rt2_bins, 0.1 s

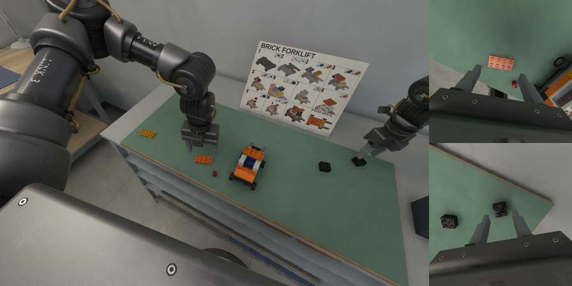R 633 -372 75, 0 0 -100, 46 -89 0, 45. L 447 185 86, 0 0 -100, 14 -99 0, 78. Base. Head 19 52. Camera 122 26 583, 59 20 -78, 33 -94 0

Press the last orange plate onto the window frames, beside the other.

0 128 128 128 128 128 128 150 128 129 127 128 128 128 75 128 128 128 128 128
